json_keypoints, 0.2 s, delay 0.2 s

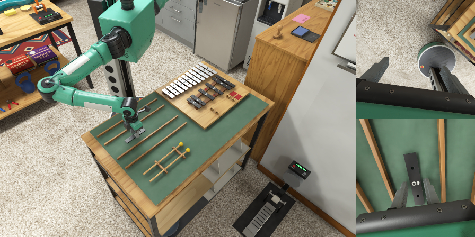R 312 -564 31, -1 0 -100, 89 -45 -1, 34. L 403 397 311, 0 0 -100, 0 -100 0, 110. Base. Camera 788 -1220 1054, -22 62 -76, 94 33 0
{"right": {"points": [312.9, -564.2, 151.4, 288.0, -552.0, 31.6, 335.8, -576.2, 31.2]}, "left": {"points": [403.1, 396.6, 431.0, 402.6, 331.6, 311.0, 402.5, 461.6, 310.9]}, "base": [0.0, 0.0, 0.000]}

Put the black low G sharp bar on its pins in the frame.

{"right": {"points": [312.8, -563.1, 140.2, 288.0, -550.9, 20.4, 335.8, -575.1, 20.0]}, "left": {"points": [402.6, 396.8, 431.0, 402.3, 331.7, 311.1, 402.2, 461.7, 310.9]}}
